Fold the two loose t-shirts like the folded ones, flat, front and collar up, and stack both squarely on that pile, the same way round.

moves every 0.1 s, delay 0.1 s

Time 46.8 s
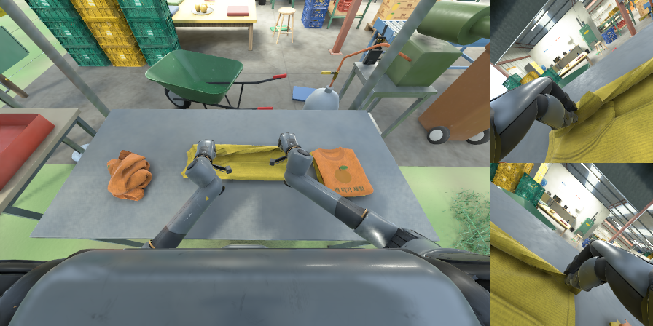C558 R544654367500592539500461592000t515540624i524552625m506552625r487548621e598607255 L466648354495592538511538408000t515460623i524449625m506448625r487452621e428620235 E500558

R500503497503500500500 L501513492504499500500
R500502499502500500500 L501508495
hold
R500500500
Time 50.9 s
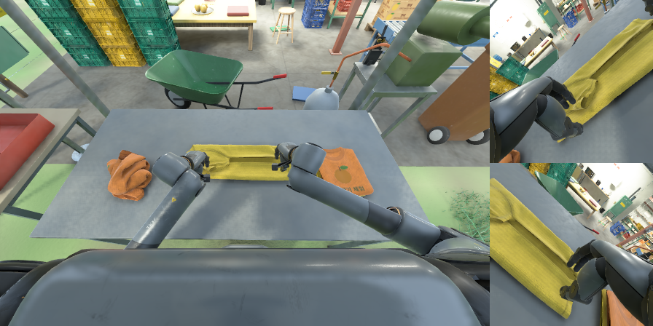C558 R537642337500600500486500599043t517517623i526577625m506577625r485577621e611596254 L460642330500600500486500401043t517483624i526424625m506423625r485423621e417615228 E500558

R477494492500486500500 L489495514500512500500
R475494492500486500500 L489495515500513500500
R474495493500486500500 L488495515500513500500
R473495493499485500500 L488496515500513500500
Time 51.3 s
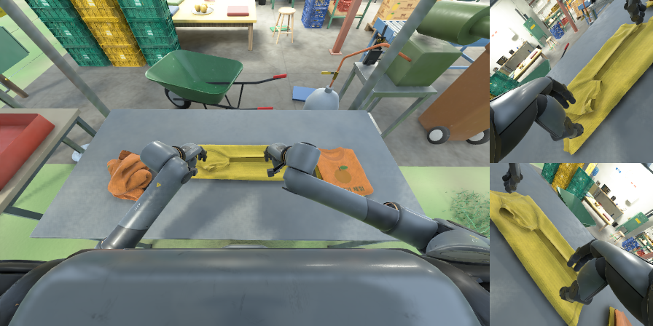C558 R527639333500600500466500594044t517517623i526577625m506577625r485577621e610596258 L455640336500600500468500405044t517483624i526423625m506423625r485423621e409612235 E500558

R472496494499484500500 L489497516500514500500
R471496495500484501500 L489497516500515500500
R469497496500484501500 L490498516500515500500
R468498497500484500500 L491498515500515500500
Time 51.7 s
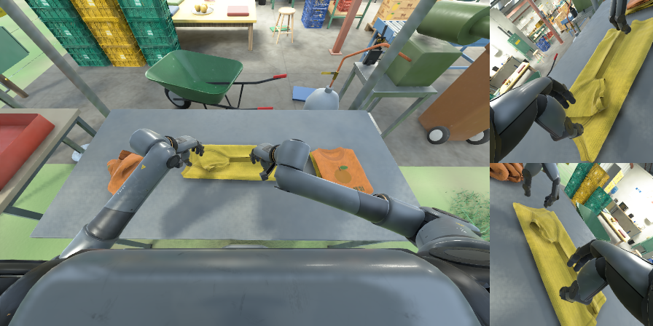C558 R513637330500600500442500582044t517517623i526577625m506577625r485577621e605596267 L450638344499600500446500416044t517483624i526423625m506423625r485423621e401606245 E500558

R467499499500483500500 L491499515500514500500
R466500500500483500500 L492499515500514500500
R465501500500484500500 L493500515500515500500
R464502500500484500500e480496526 L493501514500515500500
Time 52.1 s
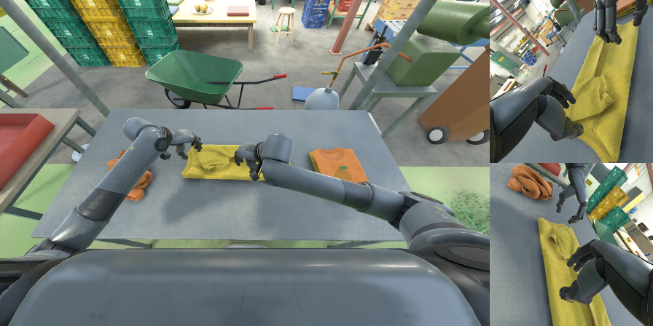C558 R500637330500600500425500567044t517517623i526577625m506577625r485577621e600596275 L446638350499600500431500428044t517483624i526423625m506423625r485423621e398602251 E500558

R463502501500483501500e478495526 L493502514500515500500
R463503502500483501500 L494502514500515500500
R463503502500484500500 L495503513500515500500
R463504501500484500500 L495504512500515500500
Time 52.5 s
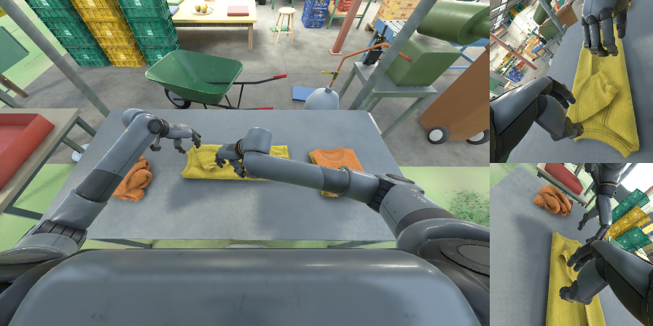C558 R484638330500600500411500546044t517517623i526577625m506577625r485577621e589595286 L444638356500600500416500446044t517483624i526423625m506423625r485423621e397598260 E500558

R463504501500485500500 L495505512500514500500
R463504501500485500500 L495505512500513500500
R464504502500487501500 L496506511500513500500
R465506502500490501500 L497506510500513500500
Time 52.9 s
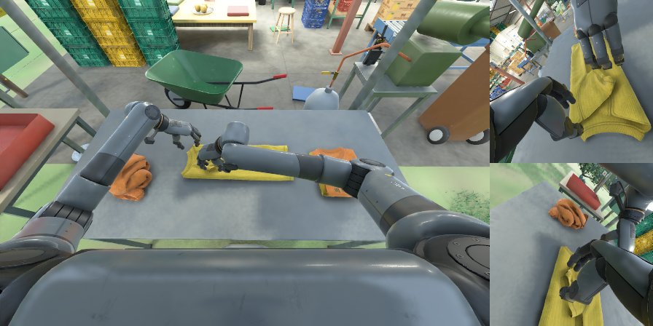C558 R468640331501600500403501523044t517517623i526577625m506577625r485577621e575592296 L442640361500600500406500466044t517483624i526423625m506423625r485423621e399596269 E500558

R467506502500492500500 L497506509500512500500
R468507502500493500500 L498506509500512500500
R469508502500493501500 L499507508500511501500
R470508502500494501500 L499506508500510501500
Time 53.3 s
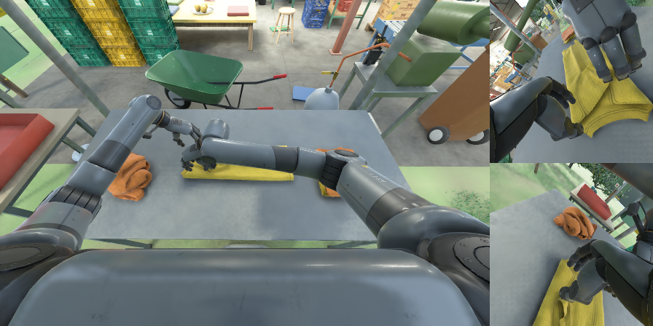C558 R453643332501600500400501510044t517517623i526577625m506577625r485577621e560590300 L441643366500600500401500485044t517483624i526423625m506423625r485423621e403593278 E500558

R473507503500495500500 L499506507500509500500
R476507502500495500500 L499505506500508500500
R486504501 L499503503
L500501501500502500500
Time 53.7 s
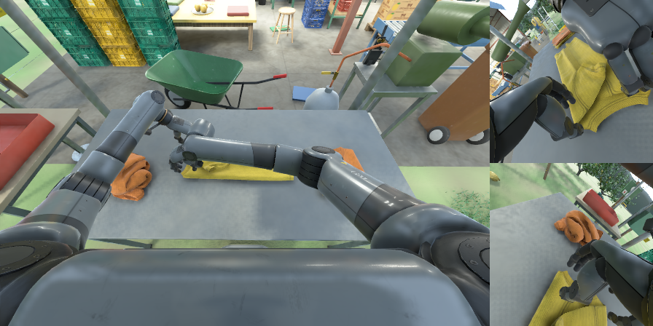C558 R441646333501600499400501501044t517517623i526577625m506577625r485577621e546588301 L440646369500600500400500499044t517483624i526423625m506423625r485423621e407591285 E500558

hold
hold
R500500500
hold
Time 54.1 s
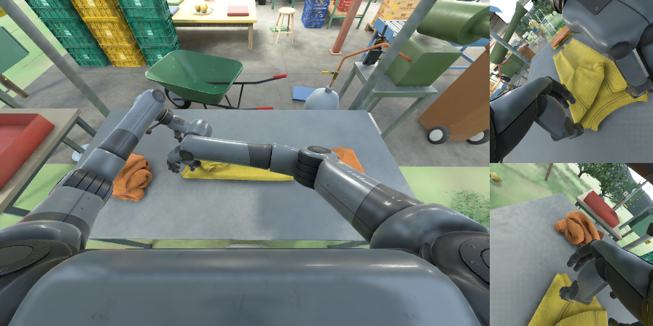C558 R440646333500600500400500500044t517517623i526577625m506577625r485577621e545587301 L440646369500600500400500501044t517483624i526423625m506423625r485423621e407590286 E500558

R500502500 L501502499
R503506501 L505504499
R504509502 L507507498
R504511503 L507510498
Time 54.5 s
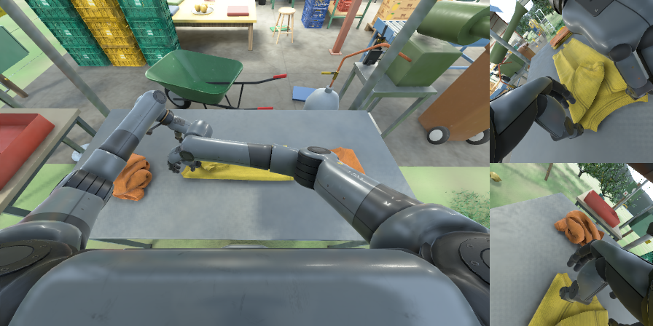C558 R440648333500600500400500500044t517517623i526577625m506577625r485577621e546588301 L441647369500600500400500501044t517483624i526423625m506423625r485423621e408591285 E500558

R503512502 L506512499
R502513501 L504512499
R501514500 L503512499
R500514500 L501513499
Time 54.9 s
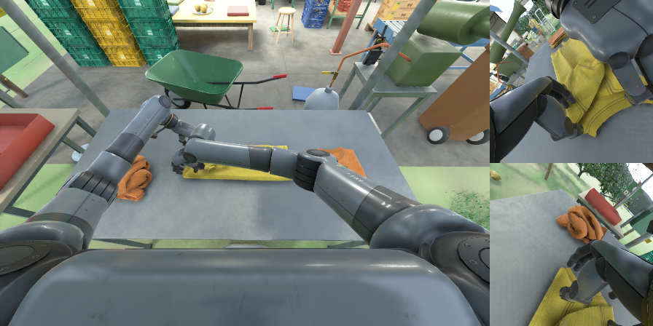C558 R441653334500600500400500500044t517517623i526577625m506577625r485577621e545589300 L443652368500600500400500501044t517483624i526423625m506423625r485423621e410593285 E500558

R500512500 L500512500
R500510501 L500510500
R500507500 L500507500
L500504500
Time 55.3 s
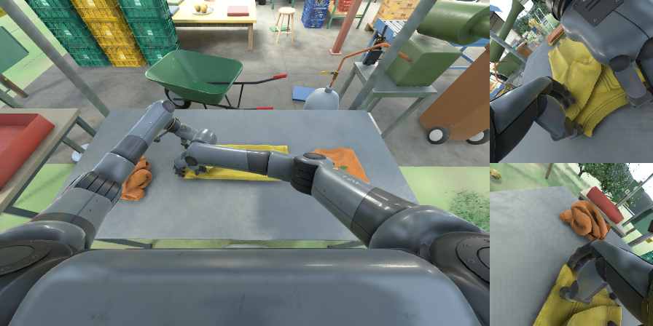C558 R441658334500600500400500500044t517516623i526577625m506577625r485577621e543591298 L444657368500600500400500501044t517483624i526423624m506423625r485423621e412594286 E500558

hold
R500504501
L499504500
R501503501t500505501i499494500m500495500r500495500 L500503500t500492499i500504500m500505500r500505500
R503503501 L502502500
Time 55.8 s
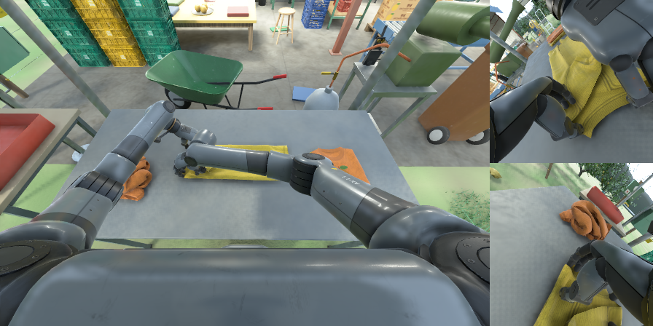C558 R441658335500600500400500500044t517516623i526577625m506577625r485577621e543591299 L444657369501600501400501501043t517483624i526424624m506424624r485423621e412594286 E500558

R504502501t500505500m500495500r500495500 L503502500t500493500i500504500r500505500
R504503501t500506500i499494500m500495500r500495500 L502501500i500504500m500504500r500505500
R504503501t500505500i499494500m500495500r500495500 L502501500t500498500i500504500m500504500r500505500
R504503500i499494500m500495500r500495500 L502502500t500496500m500504500r500505500
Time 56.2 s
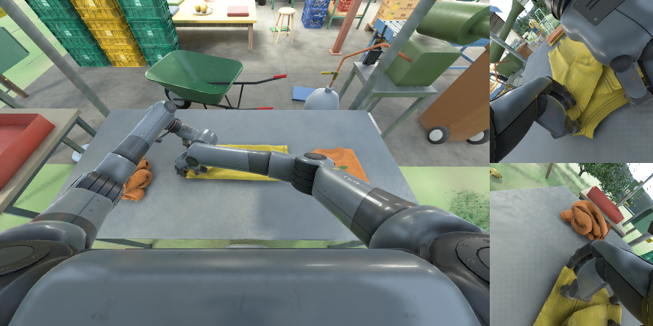C558 R442658335500600500400500500034t517521624i526571625m506571625r485571621e544591299 L445657368501600500400501501030t517476624i526429624m506429624r485429621e412594286 E500558

R503503500t500505500i499493500m500495500r500495500 L502502501t500496500i500503500m500504500r500506500
R503503501t500505500i499493500m500495500r500495500 L502502501t500496500i500503500m500504500r500506500
R504503501t500506500i499493500m500495500r500495500 L502501500t500496500i500503501m500504501r500506500
R504503500t500506500i499493500m500495500r500495500 L502501500t500496500i500503501m500504501r501506500
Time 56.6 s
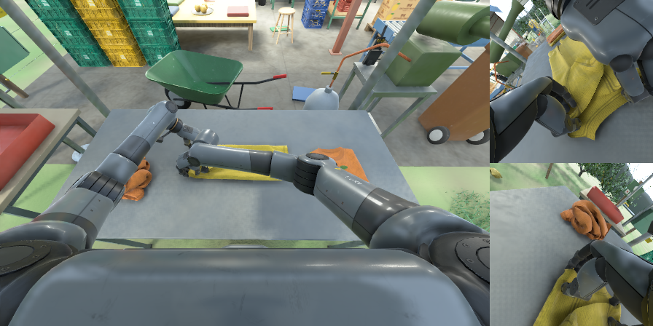C558 R444658335500600500400500500021t517526624i525562625m506565625r486564621e546591299 L446657369500600500400500501021t517472624i525434624m506434624r486437621e412594286 E500558

R503503500t500506500i499493500m500495500r500495500 L502502501t500496500i500503500m500504500r501506500
R503503501t500506500i499492499m500494500r500495500 L502502501t500496500i500505500m500505500r501506500
R503503501t500507500i499491499m500494500r500495500 L502502500t500496500i500505500m500505500r501506500
R503503501t500508499i499491498m500494499r500494500 Lt500496500m500505500r501506500
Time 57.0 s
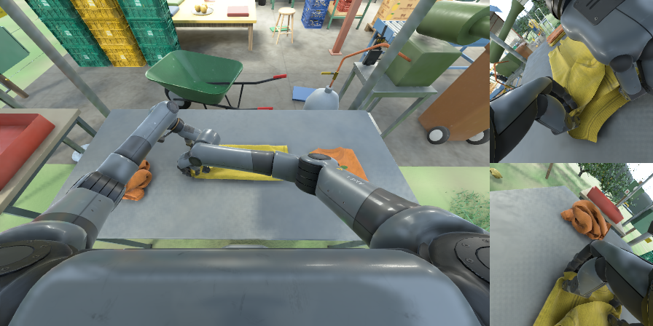C558 R444658335500600500400500500011t517530624i524556626m506559625r486559621e547591299 L447657369500600500400500501013t517468624i525438624m506438624r487443621e412594286 E500558

Rt500508499m500494499r500494500 L500502501t500495500i500505500m500505500r501506500
Rt501504499m500494500r501494500 Lt500495500i500505500m500505500r501506499
Rt501503499i500497499r501494500 Lt500494500i499505500m500505500
Rm500494499 Lt500494500i499506500m500506500
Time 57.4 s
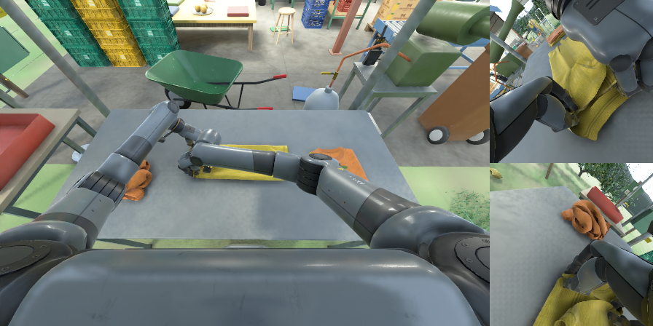C558 R445658335500600500400500500003t516533625i524551625m506554625r487552621e547592299 L448657369500600500400500501004t517464624i524443625m506444625r487450621e413594286 E500558

Rt502512497i499494498m500497498 Lt500494500i499506500m500506500r500501500
Rt504528490i499486494m500493496 Lt500492499i499508498m500506499
Rt506541480i498478489m500490493 L499503500t501488496i499508497m500504498
Rt507543477i498475487m500488493 Lt503471488i499517493m500509495
